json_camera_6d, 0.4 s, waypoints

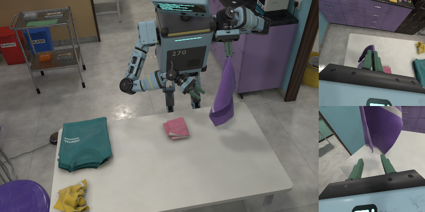R 246 -67 1844, 79 59 -16, -55 56 -62, 50. L 349 -259 1548, 6 99 -12, -100 6 1, 5. Base. Camera 2172, -5 -76 -65
{"right": {"position": [0.246, -0.067, 1.844], "rotation": [0.280, -0.578, -0.767, -0.545, 0.562, -0.622], "gripper": 0.050}, "left": {"position": [0.349, -0.259, 1.548], "rotation": [-0.018, -0.119, -0.993, -0.998, 0.061, 0.010], "gripper": 0.005}, "base": [0.000, 0.000, 0.000]}

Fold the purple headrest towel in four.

{"right": {"position": [0.246, -0.067, 1.844], "rotation": [0.280, -0.578, -0.767, -0.545, 0.562, -0.622], "gripper": 0.050}, "left": {"position": [0.349, -0.259, 1.548], "rotation": [-0.017, -0.120, -0.993, -0.998, 0.061, 0.010], "gripper": 0.007}, "base": [0.000, 0.000, 0.000]}
